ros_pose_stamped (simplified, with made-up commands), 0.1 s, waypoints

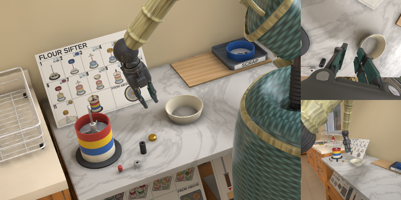R 689 -240 137, -12 -20 -97, -53 -81 24, 30. Camera -258 927 1208, 51 -63 -58, -82 -56 -11
pose: {position: {x: 0.6893, y: -0.2398, z: 0.1372}, orientation: {x: 0.951, y: -0.285, z: -0.030, w: 0.116}}
gripper: {position: 0.0303}

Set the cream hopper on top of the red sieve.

pose: {position: {x: 0.6622, y: -0.2982, z: 0.0841}, orientation: {x: 0.947, y: -0.284, z: -0.039, w: 0.146}}
gripper: {position: 0.0297}
